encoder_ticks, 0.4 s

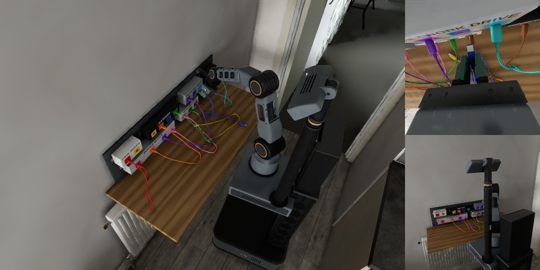R joints 31 14 106 16 37 -32, 502 -230 1080, 43 -7 -90, -16 -99 -1, 14. Torso joints 528. Base. Camera 32 859 2099, 26 -59 -76, -91 -40 0
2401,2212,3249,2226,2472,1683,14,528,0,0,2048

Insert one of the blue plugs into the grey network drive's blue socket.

2401,2216,3240,2226,2478,1677,0,528,0,0,2048
